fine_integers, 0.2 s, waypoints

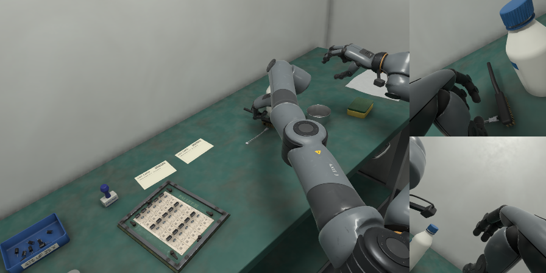R 558 -393 1105, 76 6 -65, 65 6 76, 50, tips 17 13 123, 27 80 125, 6 80 124, -13 40 66. L 674 -175 951, 6 -1 -100, -92 -38 -5, 12, tips 17 -26 108, 26 -66 109, 6 -44 75, -13 -40 66. Camera 16 528 1607, 68 -44 -59, -62 -77 -14
55771,-39300,110458,16440,17890,8214,5029,1661,1333,12344,2657,8002,12458,560,8022,12449,-1309,4000,6621,67352,-17495,95082,-25898,17348,-845,1159,1706,-2647,10759,2566,-6555,10892,560,-4358,7493,-1311,-4027,6638

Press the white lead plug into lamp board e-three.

55803,-39270,110470,16440,17895,8205,5026,1614,1330,12260,2675,8042,12474,560,8018,12498,-1332,4015,6553,67415,-17337,92981,-25947,17224,-847,1094,1697,-2648,10750,2569,-6544,10892,560,-4339,7428,-1337,-4089,6584
